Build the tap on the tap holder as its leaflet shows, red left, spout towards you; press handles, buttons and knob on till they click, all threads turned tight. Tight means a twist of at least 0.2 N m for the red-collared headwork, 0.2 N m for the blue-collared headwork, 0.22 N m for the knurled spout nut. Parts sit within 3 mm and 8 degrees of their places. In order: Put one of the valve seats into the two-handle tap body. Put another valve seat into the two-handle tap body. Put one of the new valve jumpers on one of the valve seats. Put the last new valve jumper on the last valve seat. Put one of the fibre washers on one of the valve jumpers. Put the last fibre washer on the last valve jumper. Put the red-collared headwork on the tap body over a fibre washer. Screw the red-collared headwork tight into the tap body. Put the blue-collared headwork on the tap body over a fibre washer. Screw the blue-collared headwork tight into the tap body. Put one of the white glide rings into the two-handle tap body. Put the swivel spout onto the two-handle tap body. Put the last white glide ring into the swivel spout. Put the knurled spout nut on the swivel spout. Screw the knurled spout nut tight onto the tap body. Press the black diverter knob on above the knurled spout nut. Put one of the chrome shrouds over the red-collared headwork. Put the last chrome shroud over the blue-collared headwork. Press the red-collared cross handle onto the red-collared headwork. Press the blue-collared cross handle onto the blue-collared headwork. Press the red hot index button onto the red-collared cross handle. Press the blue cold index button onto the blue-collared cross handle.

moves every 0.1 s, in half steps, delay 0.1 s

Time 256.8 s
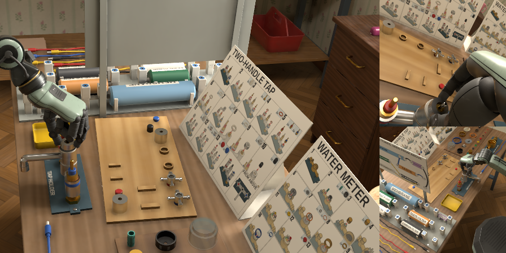C533 R441699526500600500597500477014t519533649i520578650m508553576r487551568e344671483

R499500502499566502500t501507498i501492498
R499500502499564502500t501500500i500499500m500500501r500500501
R501500503499528502500t500499500i500501500m500499501r500499501
R500500500499476502500
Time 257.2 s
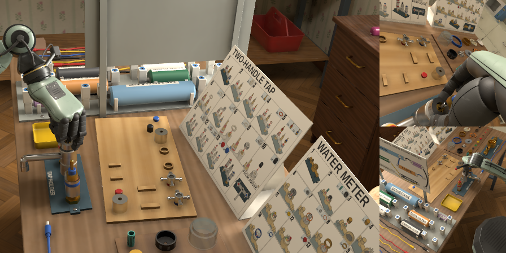C533 R441699526501600500581500441016t518531649i520580651m508553576r487551568e352671488

R499500497499444502500t501499500i500501500
R499500497500434500500t501499500i500501500
R500500500501432498500t500496500i499503500
R501500503501434498500
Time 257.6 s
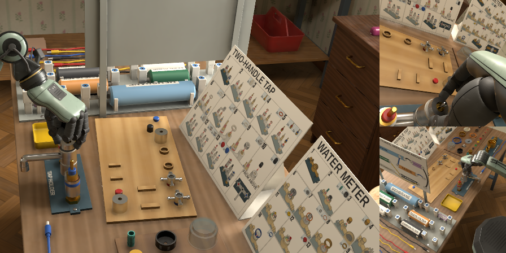C533 R441699526500600499599500484019t519530649i520582651m508553577r487550568e343671482

R502500501502438501500t500498500
R500500500502438501500t500501500m500500504r500499503
R500500500503440499500m500500507r500499506
R500498500503440499500i500500499m500499508r500499507
